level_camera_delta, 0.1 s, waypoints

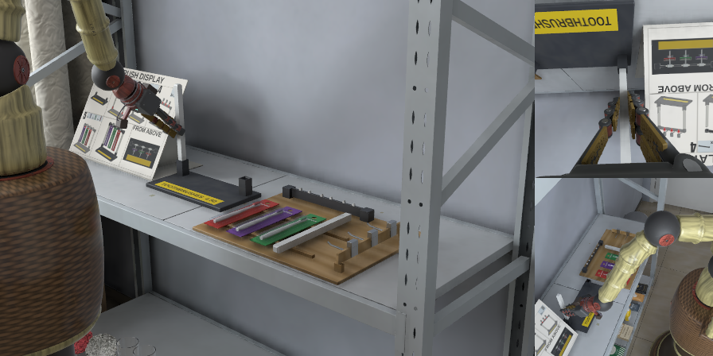R -262 558 2071, 51 67 54, -73 0 68, 15. Base. Camera 707, -1 32 95, 100 2 0

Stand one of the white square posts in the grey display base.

R500502499499500501512 B501501500
